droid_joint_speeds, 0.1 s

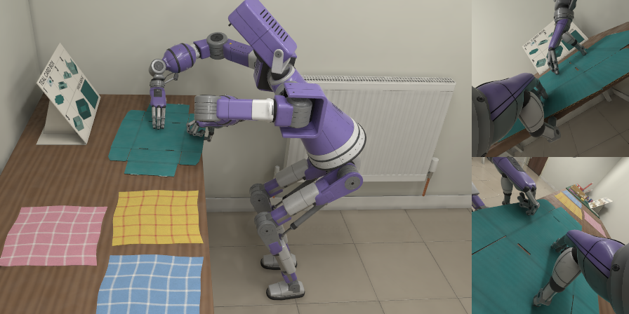R joints -47 136 68 73 140 -62 -81, 583 -178 14, 3 3 -100, -5 100 3, 96, tips 16 -14 122, 21 106 124, 4 107 125, -13 107 122. L joints 127 0 -119 126 28 -109 132, 434 -66 -10, 41 0 -91, -91 0 -41, 27, tips 16 -18 106, 16 -76 107, 6 -44 74, -10 -40 66. Torso joints 267. Base. Camera 498 1731 1051, -11 -84 -54, -99 9 6

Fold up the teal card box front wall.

[0.00, 0.00, 0.00, 0.00, 0.00, 0.00, 0.00, 0.06, -0.011, 0.007, -0.002, 0.000, 0.000, 0.000, 0.000, -0.011, 0.001, 0.000, 0.000, 0.000, 0.04, 0.03, 0.07, 0.04, 0.05, -0.01, -0.05, 0.71, 0.000, 0.000, 0.000, 0.000, 0.000, 0.000, 0.000, 0.000, 0.000, 0.000, 0.000, 0.000, 0.000, 0.000, 0.000, 0.00]
